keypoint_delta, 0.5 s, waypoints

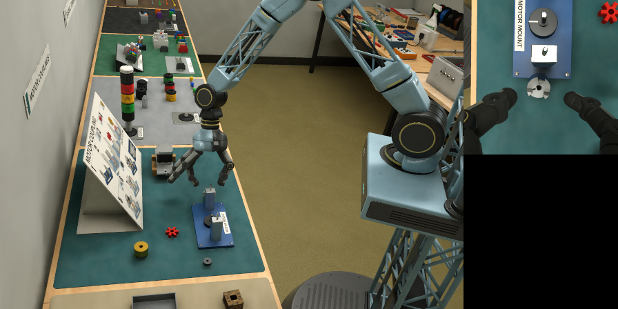R 10 845 1124, 5 94 -33, -99 0 -16, 61, tips 0 -43 176, 30 125 157, 0 41 178, -30 125 157. Camera 930, 6 55 83, 99 -10 0

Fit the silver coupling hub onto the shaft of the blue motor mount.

R499513502508498500500499494t500500500i500500500m500501500r500500500
